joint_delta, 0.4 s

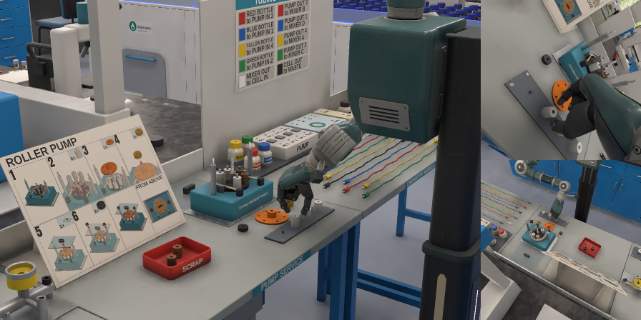R joints 41 43 -98 132 -3 -92 75, 333 -71 53, 6 -24 -97, 97 25 -1, 14, tips 15 26 124, 16 68 125, 7 43 74, -10 41 66, -21 39 59. Torso joints 785. Base. Camera -528 1342 768, 56 -76 -33, -81 -59 0

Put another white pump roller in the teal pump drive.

R486497494474482522507501t500501500i500499500m500500500r500500500l501500499
